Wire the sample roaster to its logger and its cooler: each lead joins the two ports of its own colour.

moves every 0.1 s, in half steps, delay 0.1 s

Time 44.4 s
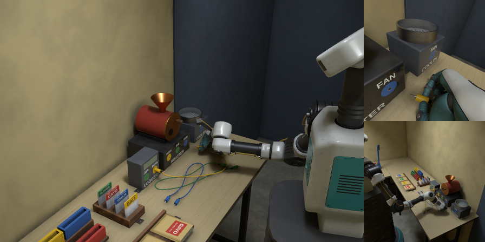C528 R526736621454588510521500598001t518534606i520557608m506544566r491540558l479541553e614697552

R476448409499520498500
R461466399499522498500
R445488395499522498500m500501499r500502499
R436504400500522500500
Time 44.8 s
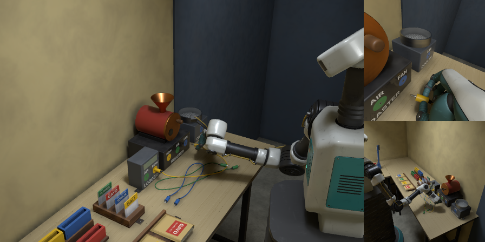C528 R521726605456588516534500594001t518534606i520557608m506544564r490541557l478542552e606704542

R432516415500520500500
R435520433500518500500
R443518460500512500500
R453516480500508500500
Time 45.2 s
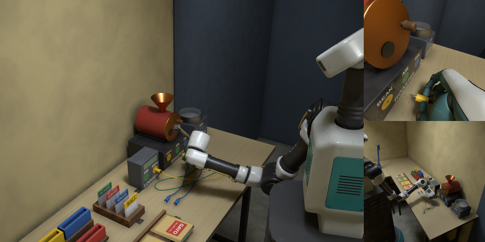C528 R508729588459589522547500588002t518534606i520557608m506545563r490543556l478542551e586708522

R468510497
R480504504
hold
hold
